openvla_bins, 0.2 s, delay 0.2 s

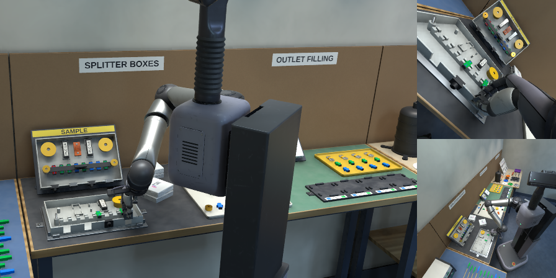R -240 221 1646, -7 93 36, -35 -36 86, 6, tips 13 30 104, 20 48 105, 5 49 105, -8 36 47. Base. Camera 857, 6 -93 -36

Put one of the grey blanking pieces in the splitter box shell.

128 128 129 128 128 128 0 128 128 128 128 128 128 128 128 128 128 128 128 128 128 128
